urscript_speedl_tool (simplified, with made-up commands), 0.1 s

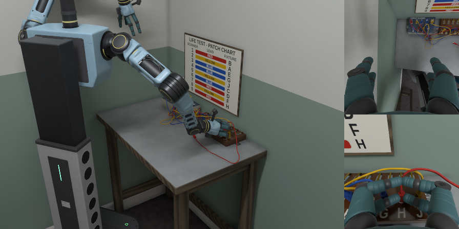R 258 789 1493, 81 32 50, 53 -1 -85, 0, tips 19 -5 109, 19 6 108, -19 10 108, -19 -10 109. L -223 353 1785, 9 96 27, 59 17 -79, 112, tips 19 66 131, 19 -66 131, -19 -66 131, -19 66 131. Base. Camera 853, -1 43 90, 100 2 0

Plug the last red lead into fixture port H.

right: speedl(in_tool([0.000, 0.000, 0.000, 0.00, 0.00, 0.00]), a=5)
right: rq_move(255)
right: set_thumb([0.000, 0.000, 0.000])
right: set_index([0.000, -0.011, -0.005])
right: set_middle([0.000, 0.000, 0.000])
right: set_ring([0.000, 0.000, 0.000])
left: speedl(in_tool([0.000, 0.000, 0.000, 0.00, 0.00, 0.00]), a=5)
left: rq_move(0)
left: set_thumb([0.000, 0.000, 0.000])
left: set_index([0.000, 0.000, 0.000])
left: set_middle([0.000, 0.000, 0.000])
left: set_ring([0.000, 0.000, 0.000])
set_base([0.000, 0.000, 0.00])
